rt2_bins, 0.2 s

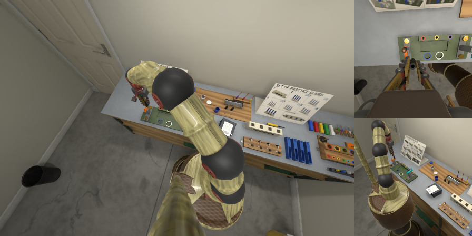R 390 573 245, 0 0 -100, 4 -100 0, 17. Base. Camera 32 218 1015, 37 12 -92, 31 -95 0

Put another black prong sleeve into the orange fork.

0 119 147 117 128 126 128 237 128 128 128
